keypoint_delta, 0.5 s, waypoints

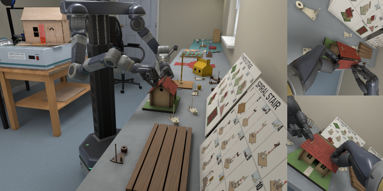R 52 319 1026, 47 88 -3, 88 -47 -6, 0, tips 15 41 124, 23 48 125, 6 49 124, -10 41 60, -22 40 55. L 103 327 1140, -48 20 -86, -63 -76 17, 0, tips 16 -37 124, 24 -51 125, 6 -51 125, -10 -42 56, -21 -38 54. Base. Camera 438, 0 35 94, 100 0 0

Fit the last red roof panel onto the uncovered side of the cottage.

R503508498498501501498501501t500504498i500501500m499500501r500500500l500500500 L500501500481476504520524494t499517500i500481501m500479500r500501504l500500502 B500500500
